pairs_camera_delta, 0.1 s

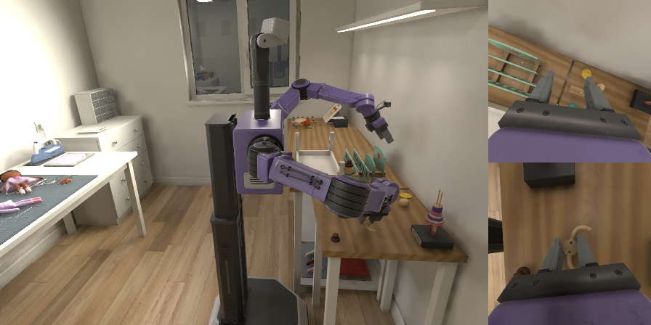R 476 223 1135, 5 61 79, 100 -4 -3, 30. L 672 -116 1381, 61 72 33, 7 36 -93, 59. Base. Camera 1482, -5 -93 -37

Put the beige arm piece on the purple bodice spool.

R: position x=+17 y=-13 z=-8 rotation rx=+0.9 ry=+12.3 rz=+4.7 grip=-30 | base forward=+0 left=+0 turn_left=+0.0
